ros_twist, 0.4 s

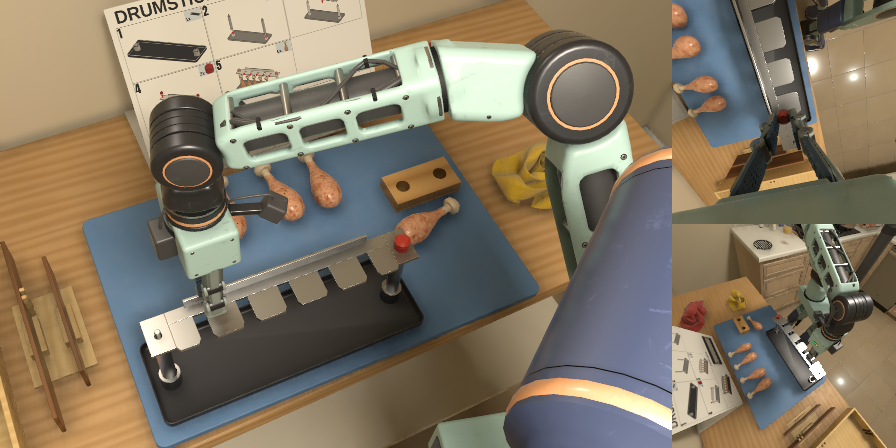R 276 421 209, 0 0 -100, -97 -25 1, 21. Base. Camera -194 403 1037, 55 -15 -82, -18 -98 6

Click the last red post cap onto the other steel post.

twist: {linear: {x: -0.048, y: 0.162, z: -0.001}, angular: {x: 0.00, y: 0.00, z: 0.00}}
gripper: {position: 0.001}
cmd_vel: {linear: {x: 0.000, y: 0.000}, angular: {z: 0.000}}
